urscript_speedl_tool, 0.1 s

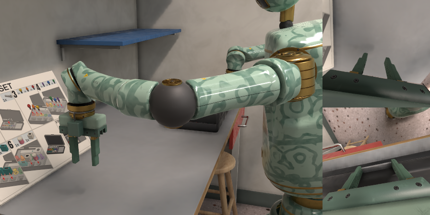R 299 408 1497, -8 100 3, -32 0 -95, 80. L -200 374 837, 0 100 -1, 95 -1 -32, 47. Base. Camera 469, 0 27 96, 100 1 0

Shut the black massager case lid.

speedl(in_tool([-0.001, 0.001, 0.016, 0.00, 0.00, 0.00]), a=5) # right
rq_move(93) # right
speedl(in_tool([0.000, 0.000, 0.000, 0.00, 0.00, 0.00]), a=5) # left
rq_move(145) # left
set_base([0.000, 0.000, 0.00])
